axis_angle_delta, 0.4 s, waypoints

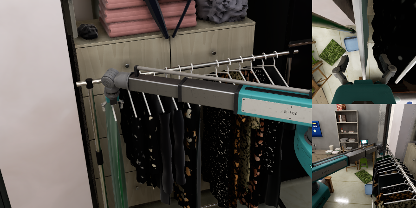R 834 -511 1032, 5 -30 -95, -99 -16 0, 70. Camera 756 1137 1928, -7 -88 -47, -99 10 -4

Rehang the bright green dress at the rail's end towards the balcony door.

position: -2.0 12.4 0.0
